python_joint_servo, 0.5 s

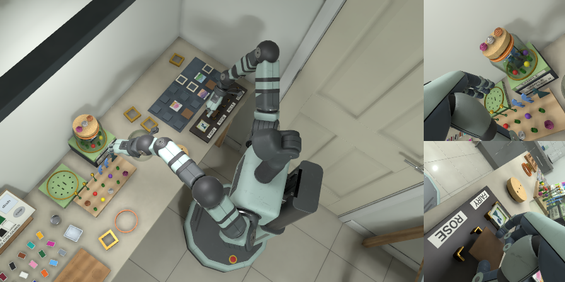R joints 157 45 -43 121 -19 -32 -120, 298 -368 39, 0 0 -100, 32 95 0, 26, tips 13 13 91, 14 66 92, 5 37 54, -8 35 49. L joints 152 -5 32 93 29 -23 7, 561 37 267, 0 0 -100, -100 0 0, 81, tips 13 10 103, 18 -89 104, 3 -89 105, -11 -90 102. Torso joints 703. Base. Camera 278 449 1526, -1 -41 -91, -95 -28 14
right.servo_j([2.749, 0.794, -0.758, 2.116, -0.337, -0.561, -2.100])
right.gripper.move(0.026)
right.move_thumb(0.013, 0.013, 0.091)
right.move_index(0.014, 0.066, 0.092)
right.move_middle(0.005, 0.037, 0.054)
right.move_ring(-0.008, 0.035, 0.049)
left.servo_j([2.655, -0.083, 0.556, 1.620, 0.506, -0.393, 0.118])
left.gripper.move(0.081)
left.move_thumb(0.013, 0.010, 0.103)
left.move_index(0.018, -0.089, 0.104)
left.move_middle(0.003, -0.089, 0.105)
left.move_ring(-0.011, -0.090, 0.102)
torso.move(0.703)
base.move(0.000, 0.000, 0.000)

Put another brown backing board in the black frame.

right.servo_j([2.726, 0.796, -0.764, 2.114, -0.353, -0.554, -2.109])
right.gripper.move(0.011)
right.move_thumb(0.013, 0.016, 0.090)
right.move_index(0.014, 0.061, 0.090)
left.servo_j([2.655, -0.084, 0.556, 1.623, 0.506, -0.391, 0.119])
